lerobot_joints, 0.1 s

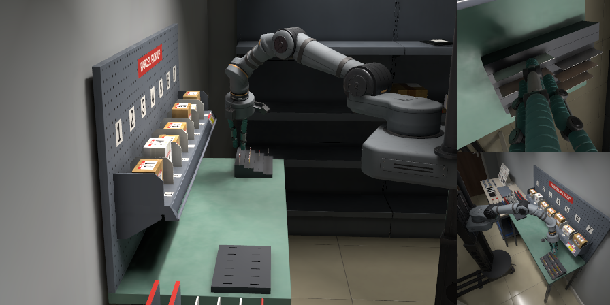R joints 25 -7 65 61 -35 51 -69, 701 -312 110, 13 -32 -94, 77 -57 30, 22. Torso joints 827. Camera -175 1602 706, 42 -86 -29, -90 -43 -1
{"j1.pos": 25.3, "j2.pos": -7.0, "j3.pos": 65.0, "j4.pos": 60.5, "j5.pos": -35.4, "j6.pos": 50.5, "j7.pos": -68.6, "grip.pos": 18, "t1.pos": 827.2}

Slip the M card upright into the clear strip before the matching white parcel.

{"j1.pos": 25.2, "j2.pos": -6.9, "j3.pos": 66.4, "j4.pos": 60.0, "j5.pos": -35.5, "j6.pos": 49.5, "j7.pos": -67.8, "grip.pos": 18, "t1.pos": 827.1}
